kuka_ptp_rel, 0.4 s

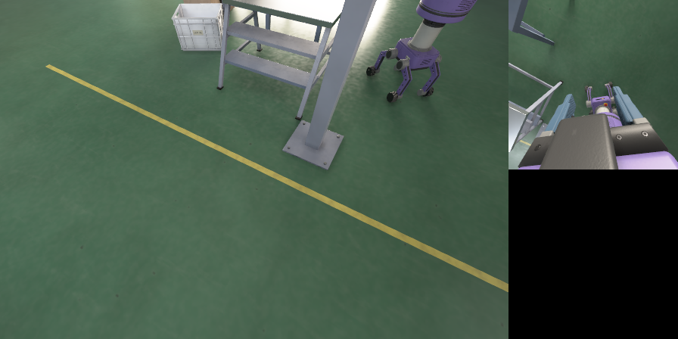R joints -2 6 1 17 -3 28 1, 538 -1 1164, 17 0 -99, 0 -100 0, 72. Torso joints 6. Base. Camera -1624 1782 1442, 53 -8 -85, -19 -98 -3

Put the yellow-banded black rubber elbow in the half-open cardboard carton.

SET_base({forward 103.2, left -20.8, turn_left 5.08})
